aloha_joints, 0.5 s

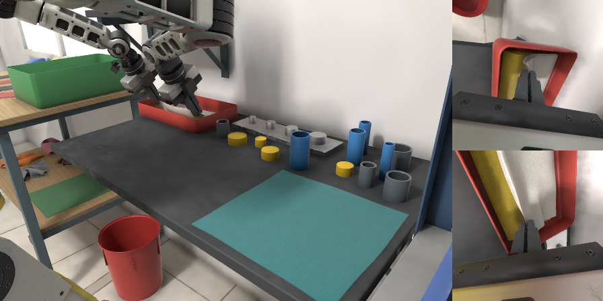R joints 73 17 -95 74 46 -72 -3, 581 -97 49, 46 -16 -87, 83 -28 49, 3. L joints 86 13 -121 57 -95 36 -54, 642 82 50, 46 -15 -87, 83 -28 49, 2. Torso joints 402. Base. Camera -208 -585 335, 81 41 -41, 43 -90 -4
[1.500, 0.223, -2.106, 1.003, -1.654, 0.628, -0.934, 0.02, 1.269, 0.305, -1.666, 1.295, 0.811, -1.251, -0.059, 0.02, 0.402, 0.000, 0.000, 0.000]

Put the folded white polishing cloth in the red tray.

[1.479, 0.208, -2.079, 0.956, -1.575, 0.695, -1.026, 0.00, 1.256, 0.304, -1.647, 1.273, 0.873, -1.250, -0.104, 0.05, 0.402, 0.000, 0.000, 0.000]
